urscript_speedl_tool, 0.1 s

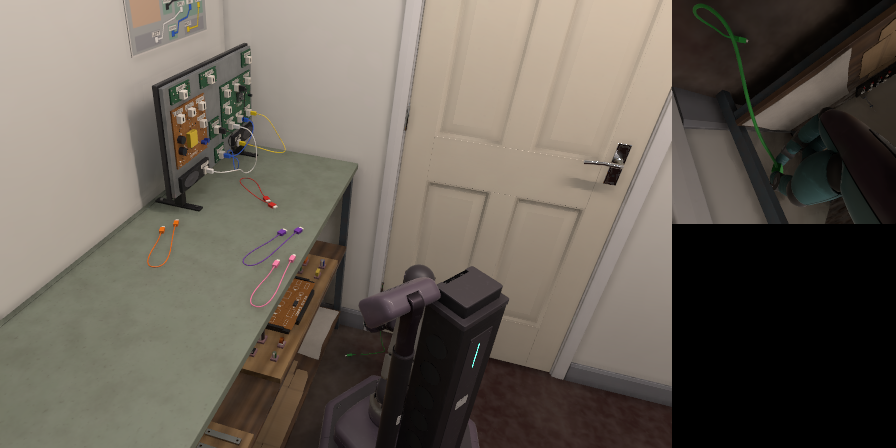R 234 1400 1544, -23 11 97, -73 64 -25, 1, tips 14 36 124, 16 58 126, 7 45 62, -10 43 56, -22 42 51. Base. Camera 1667, 4 53 85, 100 -7 0

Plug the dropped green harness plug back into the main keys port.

speedl(in_tool([-0.063, -0.153, 0.033, 0.57, 0.07, -0.45]), a=5)
rq_move(255)
set_thumb([0.000, 0.000, 0.000])
set_index([0.000, 0.000, 0.000])
set_middle([0.000, 0.000, 0.000])
set_ring([0.000, 0.000, 0.000])
set_little([0.000, 0.000, 0.000])
set_base([0.000, 0.000, 0.00])
